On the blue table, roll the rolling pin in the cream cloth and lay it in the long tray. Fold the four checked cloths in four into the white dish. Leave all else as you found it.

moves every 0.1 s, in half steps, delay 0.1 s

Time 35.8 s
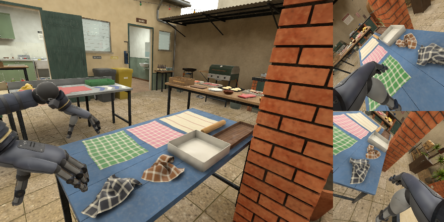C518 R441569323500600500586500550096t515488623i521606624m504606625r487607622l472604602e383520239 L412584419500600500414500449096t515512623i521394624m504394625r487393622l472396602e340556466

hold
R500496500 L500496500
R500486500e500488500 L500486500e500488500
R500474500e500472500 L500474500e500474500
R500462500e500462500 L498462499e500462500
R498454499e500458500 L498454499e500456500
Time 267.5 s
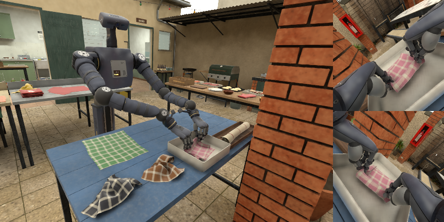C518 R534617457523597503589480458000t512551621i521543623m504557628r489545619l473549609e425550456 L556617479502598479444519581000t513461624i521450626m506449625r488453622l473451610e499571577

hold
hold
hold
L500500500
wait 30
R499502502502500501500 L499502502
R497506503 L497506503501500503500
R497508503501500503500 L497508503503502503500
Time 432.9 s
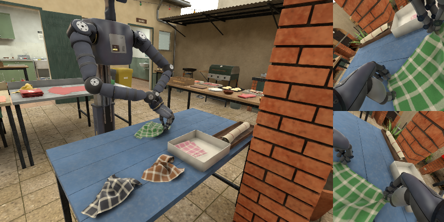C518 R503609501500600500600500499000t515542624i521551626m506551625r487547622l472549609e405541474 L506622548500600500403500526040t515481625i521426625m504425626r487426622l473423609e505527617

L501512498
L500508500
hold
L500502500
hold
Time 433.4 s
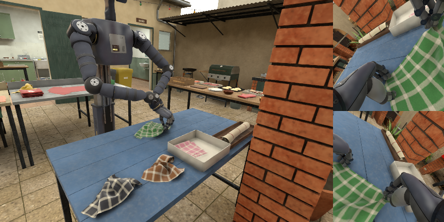C518 R503609501500600500600500499000t515542624i521551626m506551625r487547622l472549609e405541474 L506624548500600500403500526040t515481625i521426625m504425626r487426622l473423609e505528616

hold
hold
L500502500
L500504500
L500506500
L500506500
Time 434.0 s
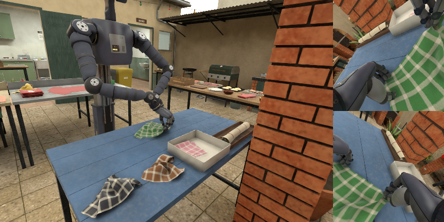C518 R503609501500600500600500499000t515542624i521551626m506551625r487547622l472549609e405541474 L506625548500600499403500526040t515481625i521426625m504426625r487426622l473423609e505528615

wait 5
Lt501500499
hold
Lm500499500
hold
Li500499500
hold
Lt500496500i500504500m500504500r500505500l500505500
hold
Li500505500r500505500l500505500
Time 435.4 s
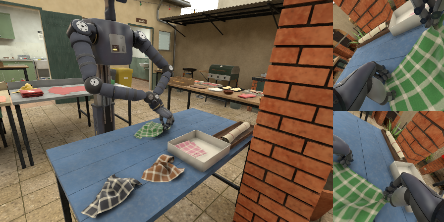C518 R503609501500600500600500499000t515542624i521551626m506551625r487547622l472549609e405541474 L506625548500600499403501526034t515478624i521429625m504429625r487429622l473427609e504529615

L497504501t500497501i500505500m500504501r500505500l500505500
Li500505500m500504501r500505500l500505500
Lt500497500i500505500m500504500r500505500l500505500
Lt500495500i500505500m500505500r500505500l500505500
Lt500495500i500505500m500505500r500505500l500505500
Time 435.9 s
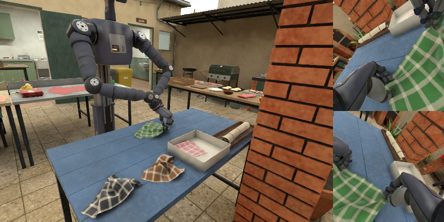C518 R503609501500600500600500499000t515542624i521551626m506551625r487547622l472549609e405541474 L506625548500600499403501526024t515474624i521436625m504435625r487437622l473435609e504529615

Lt500495500i500505500m500504500r500505500l500505500
Lt500495500i500505500m500504500r500505500l500504500
Lt500495500i500505500m500504501r500505500l500505500
Lt500494500i500505500m500504501r500505500l500505500
Lt500494500i500506500m500505500r500505500l500505500
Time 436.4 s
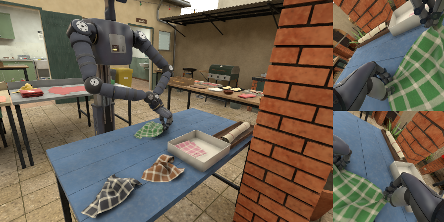C518 R503609501500600500600500499000t515542624i521551626m506551625r487547622l472549609e405541474 L506625548500600499403500526008t515466625i521444626m504443625r487446622l473443609e504529615

Lt500494500i500506500m500505500r500505500l500505500
Lt500494499i500506499m500505500r500506500l500505500
Lt500493499i500507498m500505500r500505500l500505500
Lt500496500m500505500l500504500
L499504502t500498500m500506500
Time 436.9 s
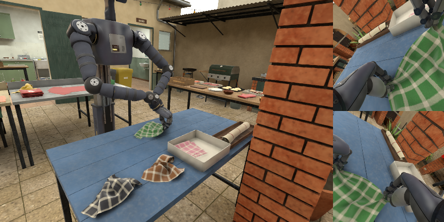C518 R503609501500600500600500499000t515542624i521551626m506551625r487547622l472549609e405541474 L506625548500600499403501526000t515464625i522449626m504448626r487453622l473450609e505529615

Lt500495498i499502499m500501499
Lt501479492i498510496m500504497
Lt504465484i497517492m501507495
Lt506457476i497524488m501511494
hold
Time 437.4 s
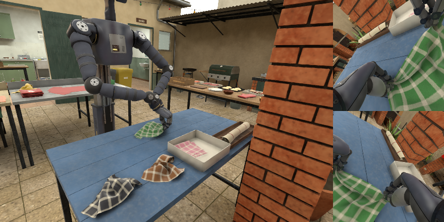C518 R503609501500600500600500499000t515542624i521551626m506551625r487547622l472549609e405541474 L506625548500600499403500526000t515459624i522448626m505450625r487453622l473451609e505529615

L499504502
Lt506461477m500511494
L499506502
hold
Lt506462478
L501504503
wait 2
L501506503
hold
L501504503
hold
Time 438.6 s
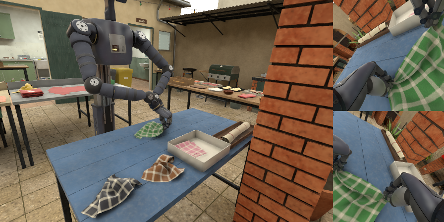C518 R503609501500600500600500499000t515542624i521551626m506551625r487547622l472549609e405541474 L506625548500600499403500526000t515458624i522448626m505449625r487453622l473451609e504529615

hold
hold
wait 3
R502500501500502500500 L501500503
R502498501 L501494503
R500496500 L503480503
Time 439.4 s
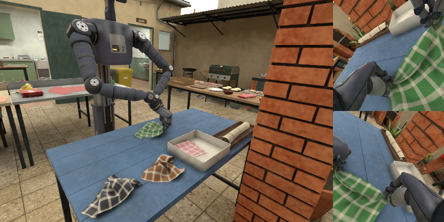C518 R503609501500600500600500499000t515542624i521551626m506551625r487547622l472549609e405541474 L506625548500600499403500526000t515458624i522448626m505449625r487453622l473451609e505528616

R498494499500502500500 L505468504502502501500
R498488499 L507456503
R501484498500502500500 L507444503
R502476496 L509440504e519468517
R502470494 L510442502e520466515
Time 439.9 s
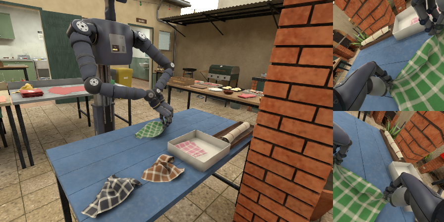C518 R503604501500600500600500497000t515542624i521551626m506551625r487547622l472549609e405541473 L508610549500600500404500527000t515458624i522448626m505449625r487453622l473451609e509522621

R501466492 L511442500
R502462490 L511442500
R504458491e504486480 L511442500
R506456492e507484479 L513442501
R506454492500502500500e507486483 L513444499
